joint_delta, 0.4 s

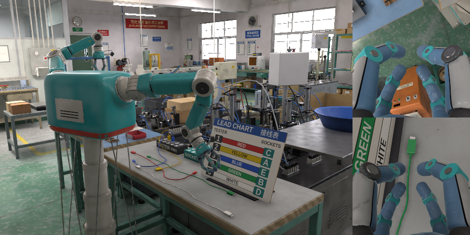R joints 56 95 -117 126 39 -80 -53, 167 -606 100, -16 -69 -71, -57 65 -50, 24, tips 0 -19 123, 19 0 123, 0 19 123, -19 0 123. L joints 99 77 -62 91 -68 114 -48, 426 356 511, 0 -1 -100, 1 -100 1, 24, tips 0 19 123, 19 0 123, 0 -19 123, -19 0 123. Torso joints 542. Base. Camera -1057 -1192 628, 82 53 -21, 54 -84 -2

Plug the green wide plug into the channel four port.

R445487488384467606483501t500500501i500500501m500500499r500500499 L500500500500500500500499t500500500i500500500m500500500r500500500 B500500500
